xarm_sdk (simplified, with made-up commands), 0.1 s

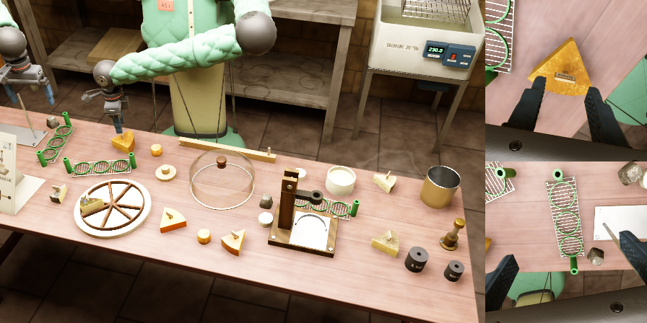R 607 -414 225, 0 0 -100, 0 -100 0, 110. L 564 -163 98, 0 0 -100, -99 -14 0, 44. Base. Camera 1754 325 1093, -72 -4 -69, -6 100 1
right.set_servo_cartesian([607.2, -414.2, 224.5, -179.9, 0.1, 0.0])
right.set_gripper_position(850)
left.set_servo_cartesian([564.3, -163.3, 97.9, -180.0, 0.0, -81.8])
left.set_gripper_position(336)
base.move(0.0, 0.0, 0.0)

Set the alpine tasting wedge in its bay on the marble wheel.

right.set_servo_cartesian([607.6, -414.4, 224.3, -179.9, 0.1, 0.1])
left.set_servo_cartesian([566.3, -163.1, 68.3, -180.0, -0.1, -81.7])
base.move(0.0, 0.1, 0.0)
